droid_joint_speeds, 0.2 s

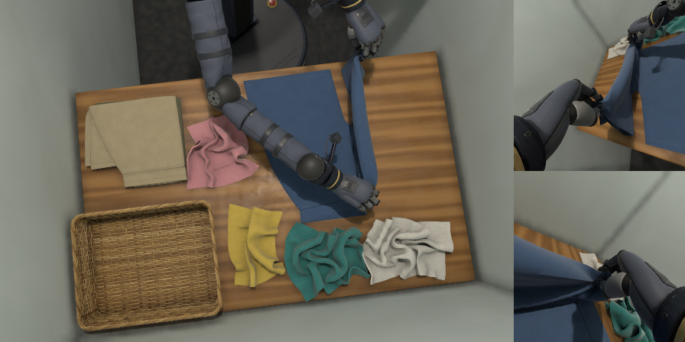R joints 52 27 -34 58 67 -31 -25, 794 -235 89, 49 21 -85, 78 33 53, 0, tips 11 50 120, 19 61 125, 2 61 126, -13 54 122, -28 56 110. L joints 80 16 -78 123 36 -109 90, 472 -14 190, 21 0 -98, -98 1 -21, 0, tips 18 -53 119, 23 -64 127, 3 -54 124, -13 -51 122, -28 -53 109. Torso joints 640. Base. Camera 609 -501 1169, -7 6 -100, 65 76 0

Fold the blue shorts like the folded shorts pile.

[-0.12, 0.12, 0.06, 0.14, 0.14, 0.06, -0.12, 1.00, 0.000, 0.000, 0.000, 0.000, 0.000, 0.000, 0.000, 0.000, 0.000, 0.000, 0.000, 0.000, 0.000, 0.000, 0.000, 0.37, -0.27, -0.45, 0.01, 0.21, 0.15, 0.52, 1.00, 0.000, 0.000, 0.000, 0.000, 0.000, 0.000, 0.000, 0.000, 0.000, 0.000, 0.000, 0.000, 0.000, 0.000, 0.000, 0.001, 0.000, 0.000, 0.00]
